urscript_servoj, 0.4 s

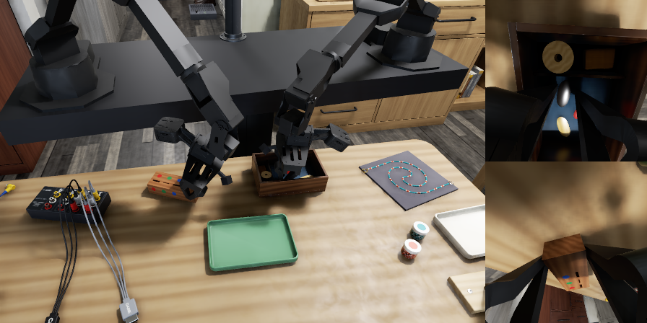R joints 44 46 90 -7 67 168, 356 -221 21, -20 -36 -91, 87 -50 0, 43. L joints 57 63 50 2 65 128, 368 -17 20, -1 -4 -100, -95 32 0, 24. Camera 840 -241 507, -73 20 -65, 25 97 1
servoj([0.7636, 0.8035, 1.5722, -0.1305, 1.1710, 2.9289]) # right
rq_move(87) # right
servoj([0.9943, 1.1012, 0.8718, 0.0379, 1.1422, 2.2282]) # left
rq_move(162) # left

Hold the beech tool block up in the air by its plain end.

rq_move(127) # right
servoj([0.9946, 1.1018, 0.8706, 0.0369, 1.1420, 2.2282]) # left
rq_move(177) # left
